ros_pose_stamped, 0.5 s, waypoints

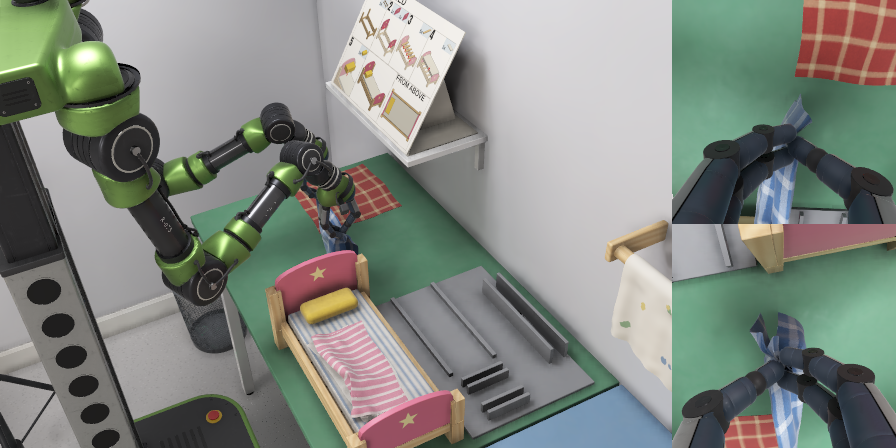R 532 -51 165, -1 0 -100, -100 6 1, 0, tips 0 -9 143, 12 5 144, -12 0 145. L 540 122 166, 0 0 -100, 100 -2 0, 0, tips 0 12 142, 12 2 143, -12 3 144. Base. Camera 28 -1399 1292, 27 74 -61, 91 -40 -8
right_pose: {position: {x: 0.5318, y: -0.0506, z: 0.1651}, orientation: {x: 0.685, y: -0.728, z: -0.001, w: 0.004}}
right_gripper: {position: 0.0000}
right_thumb: {thumb_x: 0.0000, thumb_y: -0.0087, thumb_z: 0.1428}
right_index: {index_x: 0.0115, index_y: 0.0048, index_z: 0.1439}
right_middle: {middle_x: -0.0115, middle_y: 0.0000, middle_z: 0.1449}
left_pose: {position: {x: 0.5401, y: 0.1218, z: 0.1657}, orientation: {x: -0.715, y: -0.699, z: 0.001, w: 0.001}}
left_gripper: {position: 0.0000}
left_thumb: {thumb_x: 0.0000, thumb_y: 0.0120, thumb_z: 0.1420}
left_index: {index_x: 0.0115, index_y: 0.0016, index_z: 0.1434}
left_middle: {middle_x: -0.0115, middle_y: 0.0027, middle_z: 0.1444}
base: {forward: 0.0000, left: 0.0000, turn_left: 0.000}

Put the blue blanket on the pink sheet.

right_pose: {position: {x: 0.5393, y: -0.0536, z: 0.1766}, orientation: {x: 0.690, y: -0.723, z: -0.002, w: 0.004}}
right_thumb: {thumb_x: 0.0000, thumb_y: 0.0083, thumb_z: 0.1332}
right_index: {index_x: 0.0115, index_y: -0.0073, index_z: 0.1379}
right_middle: {middle_x: -0.0115, middle_y: -0.0138, middle_z: 0.1373}
left_pose: {position: {x: 0.5440, y: 0.1195, z: 0.1774}, orientation: {x: -0.712, y: -0.702, z: 0.001, w: 0.001}}
left_thumb: {thumb_x: 0.0000, thumb_y: -0.0025, thumb_z: 0.1353}
left_index: {index_x: 0.0115, index_y: 0.0111, index_z: 0.1382}
left_middle: {middle_x: -0.0115, middle_y: 0.0153, middle_z: 0.1376}
